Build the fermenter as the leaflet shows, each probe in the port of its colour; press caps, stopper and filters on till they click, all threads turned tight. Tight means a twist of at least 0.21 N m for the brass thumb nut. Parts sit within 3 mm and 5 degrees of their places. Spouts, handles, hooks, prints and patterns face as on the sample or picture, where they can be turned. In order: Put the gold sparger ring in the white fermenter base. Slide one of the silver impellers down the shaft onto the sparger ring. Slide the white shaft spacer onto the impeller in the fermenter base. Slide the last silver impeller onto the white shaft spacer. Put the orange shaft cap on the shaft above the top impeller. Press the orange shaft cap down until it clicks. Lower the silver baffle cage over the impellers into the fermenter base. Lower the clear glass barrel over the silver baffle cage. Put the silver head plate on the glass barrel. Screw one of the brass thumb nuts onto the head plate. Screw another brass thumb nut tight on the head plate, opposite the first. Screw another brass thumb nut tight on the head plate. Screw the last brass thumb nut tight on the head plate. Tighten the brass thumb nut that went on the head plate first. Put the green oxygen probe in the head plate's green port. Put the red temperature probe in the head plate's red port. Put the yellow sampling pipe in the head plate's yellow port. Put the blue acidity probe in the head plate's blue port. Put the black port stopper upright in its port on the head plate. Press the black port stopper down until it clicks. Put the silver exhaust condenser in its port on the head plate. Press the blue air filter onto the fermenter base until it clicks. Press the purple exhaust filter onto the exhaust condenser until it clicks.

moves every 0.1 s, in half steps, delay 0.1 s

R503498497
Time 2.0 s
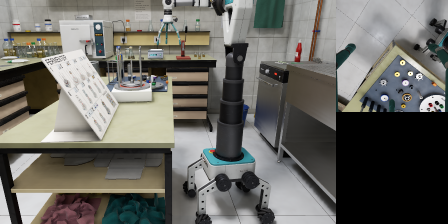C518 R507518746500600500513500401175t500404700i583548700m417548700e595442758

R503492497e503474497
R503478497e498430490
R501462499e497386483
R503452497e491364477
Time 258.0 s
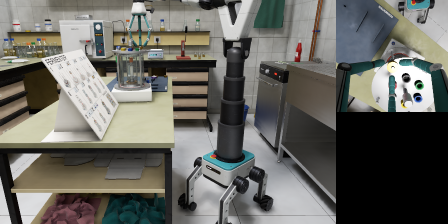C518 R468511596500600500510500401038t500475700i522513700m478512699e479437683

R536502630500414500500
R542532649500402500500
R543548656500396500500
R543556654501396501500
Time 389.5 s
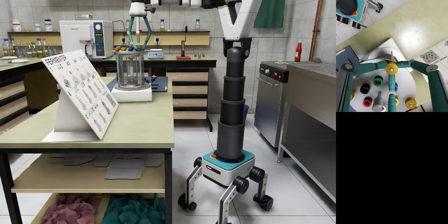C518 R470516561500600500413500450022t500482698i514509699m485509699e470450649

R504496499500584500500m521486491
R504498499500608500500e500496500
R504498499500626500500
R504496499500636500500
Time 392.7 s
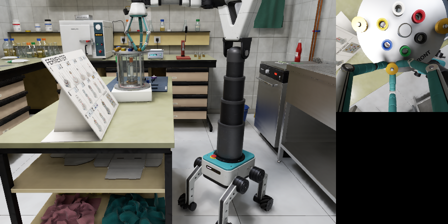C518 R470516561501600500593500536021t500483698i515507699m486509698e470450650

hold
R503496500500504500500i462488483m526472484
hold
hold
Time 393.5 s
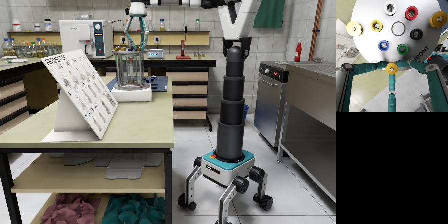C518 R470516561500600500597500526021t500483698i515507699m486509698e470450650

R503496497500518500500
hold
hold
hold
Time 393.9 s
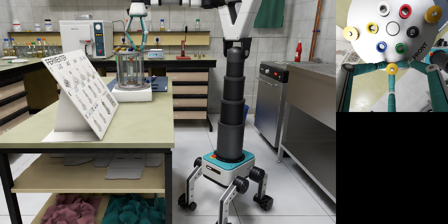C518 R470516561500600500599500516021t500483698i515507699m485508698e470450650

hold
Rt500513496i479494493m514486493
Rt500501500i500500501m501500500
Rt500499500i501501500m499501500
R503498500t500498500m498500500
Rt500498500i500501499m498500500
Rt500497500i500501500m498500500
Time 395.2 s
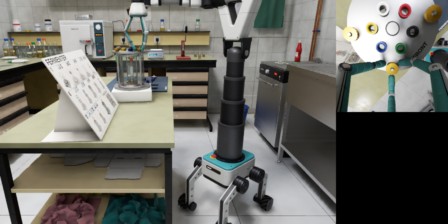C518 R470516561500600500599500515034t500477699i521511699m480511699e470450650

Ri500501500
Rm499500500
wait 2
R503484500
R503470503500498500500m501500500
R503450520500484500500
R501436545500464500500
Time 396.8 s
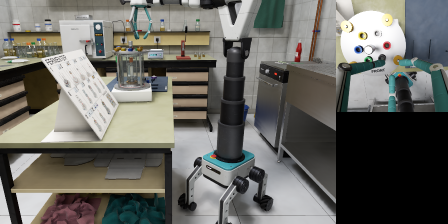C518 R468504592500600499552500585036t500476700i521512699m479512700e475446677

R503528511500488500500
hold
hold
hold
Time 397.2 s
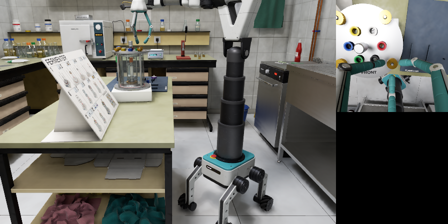C518 R468509595500600500544500590036t500476700i521512699m479512700e477448682

hold
R501506499
R501516499
R501526499
R503530500
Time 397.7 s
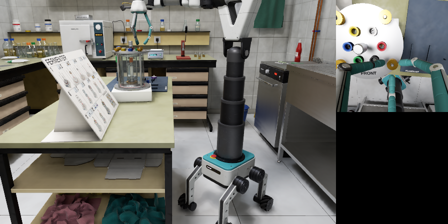C518 R468511594500600500544500590036t500476700i521512699m479512700e477449682

R504528501
R503524500
R503514500
Rt500503500i498499500m503498500
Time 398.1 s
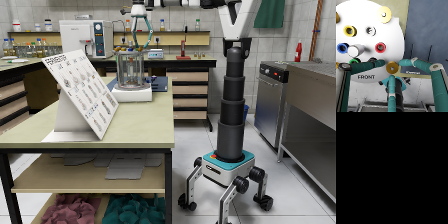C518 R468515594500600500544500590036t500476700i521512699m479512700e477450682

Rt500505500i496497500m505497500
Rt500505500
Rt500505500i496497500m505497500
Rt500504500i496498500m501500500
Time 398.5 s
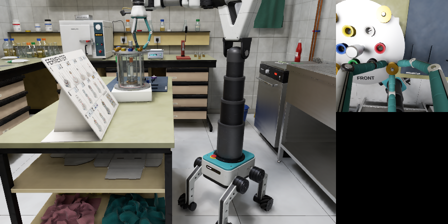C518 R468516595500600500544500590027t500481700i518510700m483510700e477451682

Rt500507498i491495497m510494497
Rt500514495i482490493m519489492
Rt500518493i477487490m524486489
R504498499500502500500t500516494i479488491m523487490
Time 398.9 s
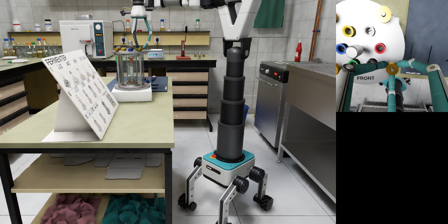C518 R468516595500600500544500590022t500483699i516509699m484509699e477451682

R504496499500512500500t500516494i478488491m524487490
R506496500500526500500t500516494i477488491m525487490
R506496500500550500500i476489490
R506496500500568500500
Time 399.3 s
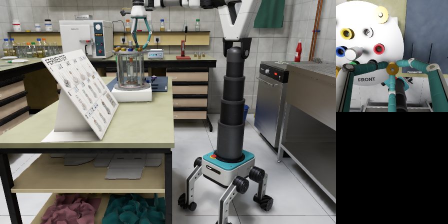C518 R468516594500600500552500586022t500484698i517507699m485510699e477451682

R503496500500568500500i474491490m522485490
R503496500500554500500
R503496500500532500500
hold
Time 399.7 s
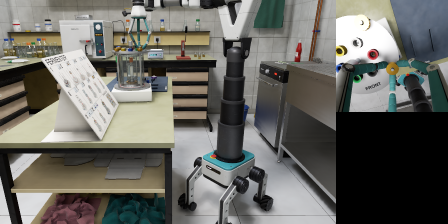C518 R468516594501600500578500563021t500484698i516508699m486510699e477451682

hold
Rt500517494m521484490
hold
hold
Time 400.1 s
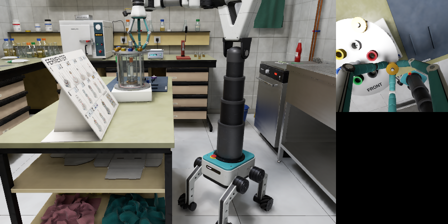C518 R468516594501600500580500560021t500484698i516508699m486509699e477451682

R504496499501510501500
R504496499501522501500
R504496499500542500500e501494504
R504496499500556500500
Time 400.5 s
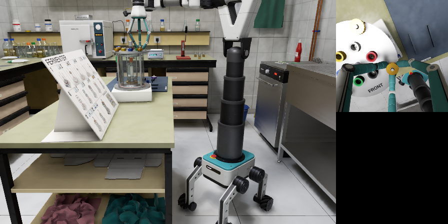C518 R468516594500600500584500554021t500484698i516508699m486509699e477451682

R503496500500556500500
R504496499500544500500
R504496499500526500500
Rt500518494i473490489m523483489
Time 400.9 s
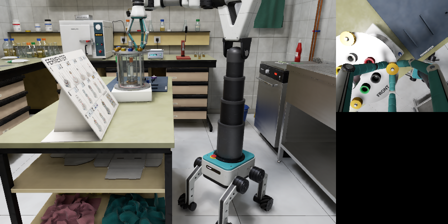C518 R468516594501600500596500529021t500484698i516508699m486509699e477450682

Rt500521493i469488487m526481487
Rt500523491i466486485m529479485
Rt500525490i464485483m531478483
hold
R506496500499506501500t500524491
R506496500499514501500
R506496500500528500500
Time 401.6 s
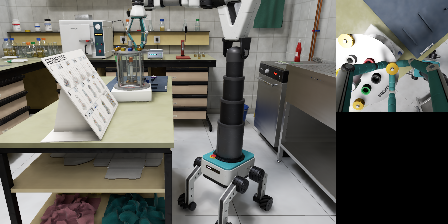C518 R468516594501600500597500525021t500484698i516508699m486509699e477450682

R504496499500546500500
R504496499500552500500
R504496499501548501500i464486484m530478484
R506496500501532501500
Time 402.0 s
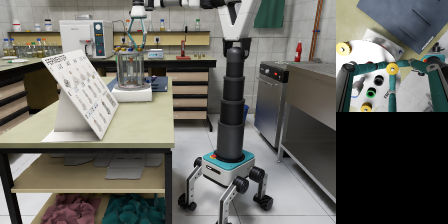C518 R468516594500600499600500505021t500484698i516507699m487509699e477451682

R506496500500518500500i463488484m529476484
R506496500500508500500
hold
hold
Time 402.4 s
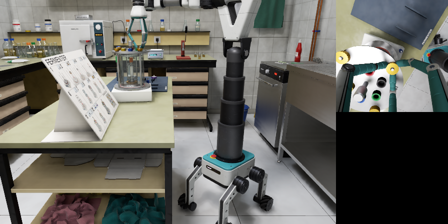C518 R468516594500600500600500491021t500484698i517507699m487510699e477451682

Ri462489484m528475484
hold
R506496500500506500500
R504496499500514500500
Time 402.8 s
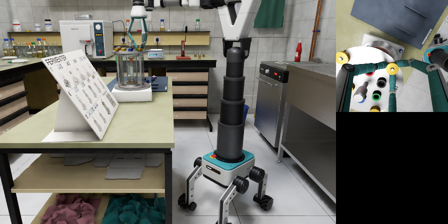C518 R468516595500600500600500491021t500484698i516508699m487509699e477451682

R504496499500526500500
R504496499500534500500
R506496500500534500500t501524491i462490483m527474484
R506496500500528500500
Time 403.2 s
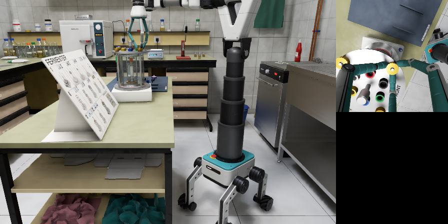C518 R468516594500600500597500478021t500484698i516508699m487509699e477451682

R506496500500518500500
hold
hold
hold
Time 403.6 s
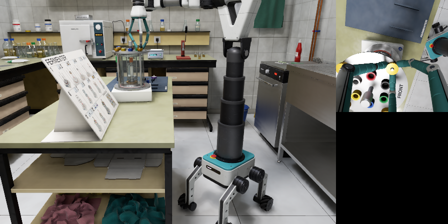C518 R468516595500600500595500468021t500484698i516508699m487509699e477451682

R504496499500508500500
R504496499500516500500t501524491m527473484
R504496499500520500500
R504496499500520500500
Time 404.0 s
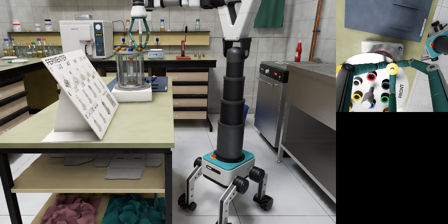C518 R468516595500600500593500464021t500484698i516508699m487509699e477451682

R504496499500516500500
Rt501524491i462491484m526472484
hold
hold
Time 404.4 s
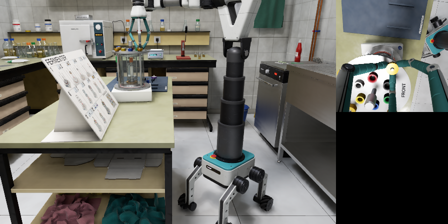C518 R468516595500600500590500457021t500484698i516508699m487509699e477451682

hold
Rt500512496i480494493m514486493
Rt500501500i500500501m501500500
Rt500499500i501501500m499501500
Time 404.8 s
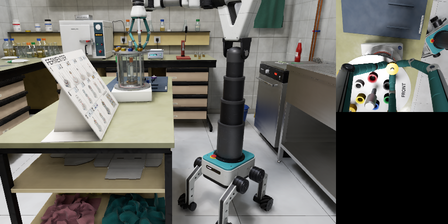C518 R468516594500600500590500457021t500483698i516508699m486509699e477451682

Rt500499500i501502500
Rt500499499i500502499m498500499
Rt500498500i501502500m497501500
Rt500495500i503503500m494502500
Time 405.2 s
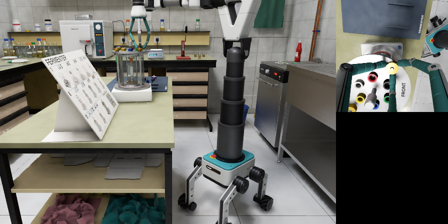C518 R468516594500600500590500456026t500480698i519509699m485510699e477451682

Rt500495501m495502501
hold
Rm498501500
Rm499500500
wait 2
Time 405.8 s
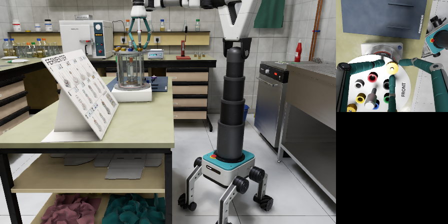C518 R468516594500600500590500456037t500475699i521512699m479512699e477451682

R504484501e501488504
R501470504t500502500i498500500m502499500
R493454521501498501500t500506498i492496498m508495498
R479448544500494500500t500502500i499500500m501499500
R462460580500490500500t500507499i492495498m508495498
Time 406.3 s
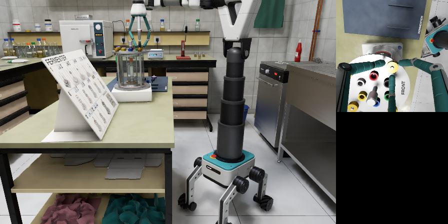C518 R467513595500600500590500456032t500477699i519511699m481511699e477449683

R446480612500486500500t500498501i503502501m497502501
R434500634500482500500
R430512644500482500500
R428518642501482501500i502501501
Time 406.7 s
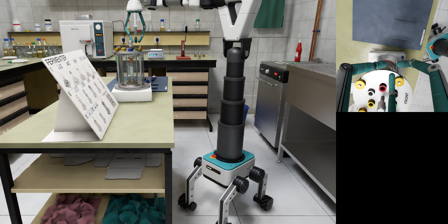C518 R460509611500600500593499463028t500479699i518510699m482510699e484449695

R428520642501482501500
R431522642501482501500
R431522642501482501500
R430524644501482501500
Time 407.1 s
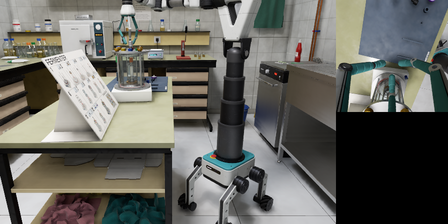C518 R447512634501600500596499473032t500477699i520512700m481511699e494450709

R428526642500480503500
R430528641500480503500
R431528642501482501500
R430530641501482501500
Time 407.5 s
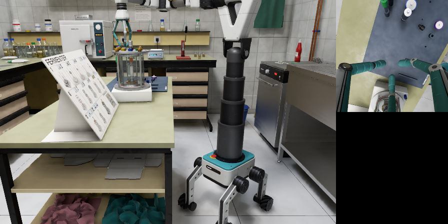C518 R436517657500600499599500483032t500477699i520512700m481511699e502450718

R431530640501482501500
R435532630501484501500
R445532614501486501500
R460528584500488503500
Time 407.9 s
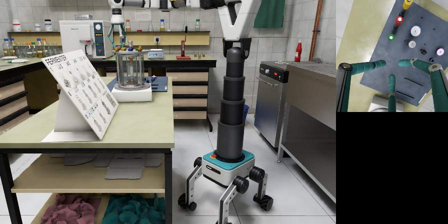C518 R424522680501600500600499493032t500477699i520512700m481511699e505449720

R474524556
R489514528
hold
hold
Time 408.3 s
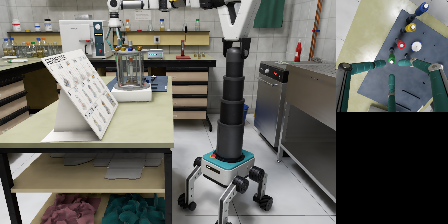C518 R418527692500600499600500498032t500477699i520512700m481511699e504450720

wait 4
R503496497
hold
hold
R503508497500498500500
R503520497
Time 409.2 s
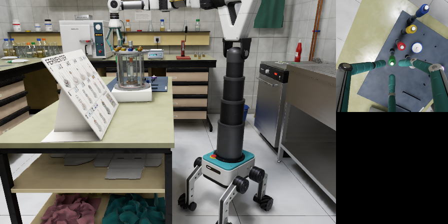C518 R418527692500600500600500498032t500477699i520512700m481511699e504450720

R504538499
R504548499
R504554499
R504554499
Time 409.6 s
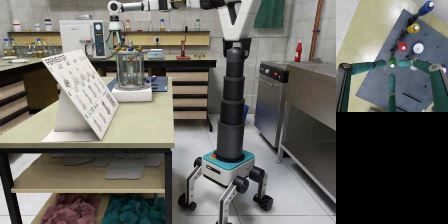C518 R418532692500600499600500499032t500477699i520512700m481511699e504450719

R504542499
R503532500
hold
hold
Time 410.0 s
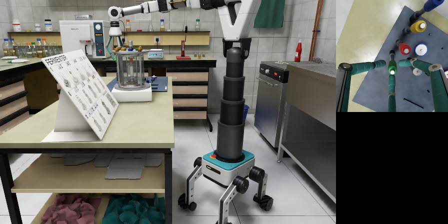C518 R418540692500600500600500499032t500477699i520512700m481511699e503451719

hold
Rt500502500i497498500m502499500
Rt500508500i493496500m507496500
Rt500501500i498498499m502499500
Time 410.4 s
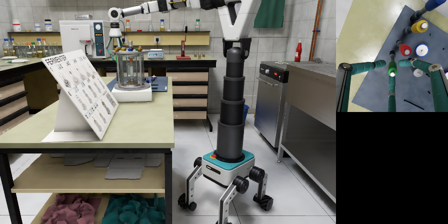C518 R418542692500600500600500499031t500478699i519511700m481511699e503451718

Rt500507498i490494497m509494497
Rt500503500i497498500m502499500
Rt500503501m503498501
Rt500501500i497499500m503499500
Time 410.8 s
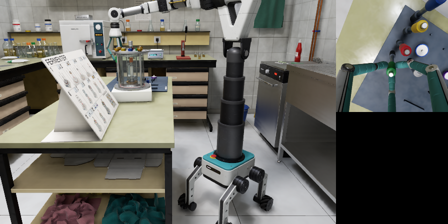C518 R418542692500600500600500499017t500484698i512507698m487507698e503451719

R504498499t500508497i487493495m513493495
Rt500515493i479488490m521488490
Rt500516493i478487489m521487489
Ri479487490m520488490
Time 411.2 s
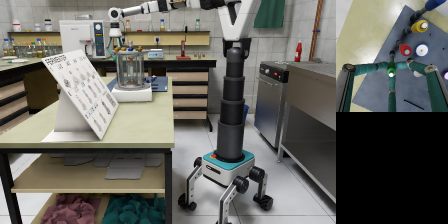C518 R418542692500600500600500499014t500485698i511507698m489507698e503451719

Rt500515495m520488491
Ri480488491
Rm519488491
hold
hold
